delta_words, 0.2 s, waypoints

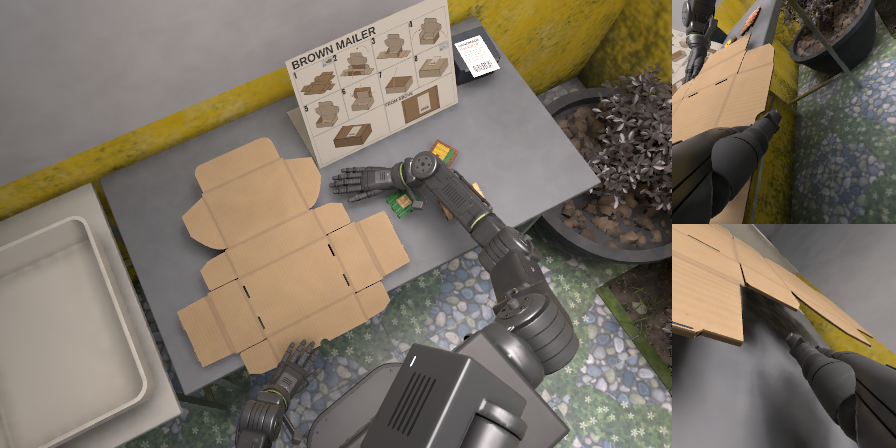R 64 1278 563, -32 95 1, -95 -32 2, 25, tips 47 87 62, 22 121 82, 4 129 86, -15 122 82, -34 104 70. L -98 1292 110, -7 99 7, -52 2 -85, 24, tips 46 -87 62, 22 -118 84, 4 -129 84, -15 -122 81, -34 -104 70. Base. Camera 2050, 0 93 36, 100 0 0

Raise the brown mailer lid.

R left 28 near 5 ccw 3 open 1t501500500i500500500m500499501r500499500l500500501 L left 1 down 3 near 1 tipnear 1 close 3t501500500i501498497m501506507r500502502l500500501 B500500500
